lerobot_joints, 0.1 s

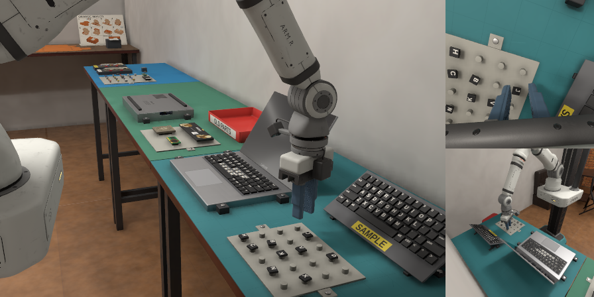R joints -6 51 97 0 32 66, 621 64 859, 0 0 -100, 86 51 0, 26. Torso joints 583. Base. Camera 275 -680 1256, 22 92 -32, 97 -23 1
{"j1.pos": -6.5, "j2.pos": 51.2, "j3.pos": 96.6, "j4.pos": 0.1, "j5.pos": 32.4, "j6.pos": 65.9, "grip.pos": 24, "t1.pos": 583.2, "forward.pos": 0.0, "left.pos": 0.0, "turn_left.pos": 0.0}

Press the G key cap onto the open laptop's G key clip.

{"j1.pos": -0.7, "j2.pos": 52.0, "j3.pos": 95.3, "j4.pos": -0.4, "j5.pos": 32.9, "j6.pos": 71.6, "grip.pos": 24, "t1.pos": 583.2, "forward.pos": 0.2, "left.pos": 0.0, "turn_left.pos": 0.0}
